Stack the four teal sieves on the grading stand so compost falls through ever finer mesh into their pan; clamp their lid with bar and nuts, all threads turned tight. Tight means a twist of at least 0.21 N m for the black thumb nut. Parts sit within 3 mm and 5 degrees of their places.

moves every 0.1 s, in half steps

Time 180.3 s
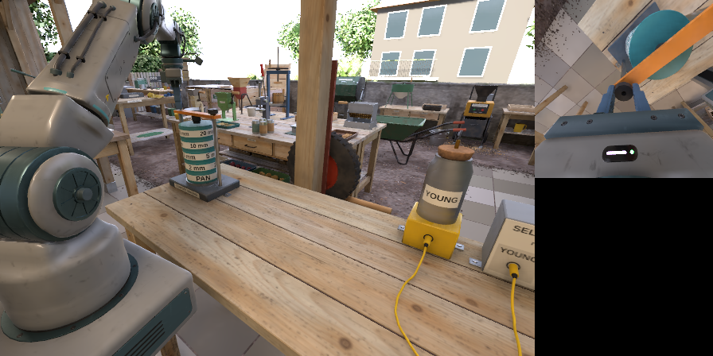C523 R419529480500600500517500401031e432472393

R502498496499616498500
R502498496499616498500
R502498496497616499500
R504498495497616499500
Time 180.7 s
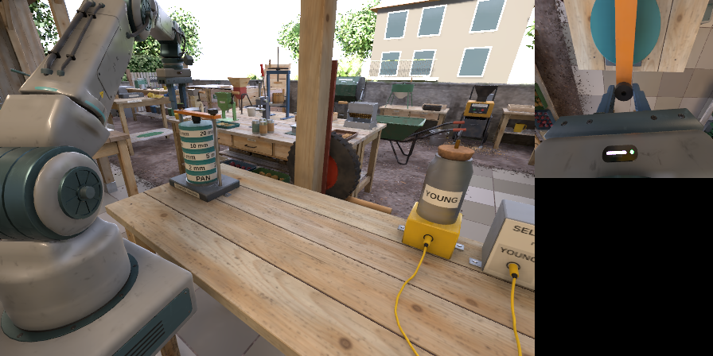C523 R419530480500600500439500421031e428471392

R504498495499616498500
R504498495499616498500
R502498496497618499500
R502498496499618498500
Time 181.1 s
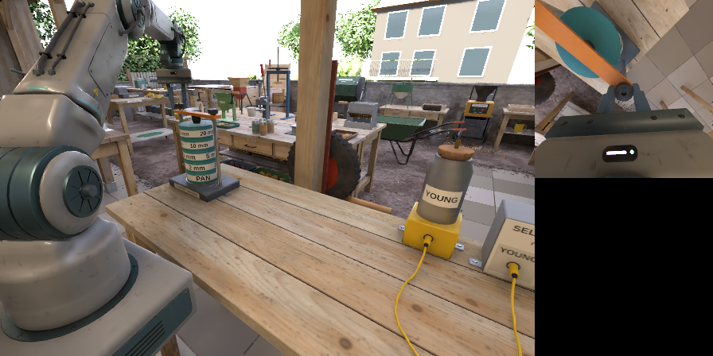C523 R420530480500600500400500493031e425471392

R501498494500616500500
R501498494500616500500
R501498494499616498500
R501498494500616500500
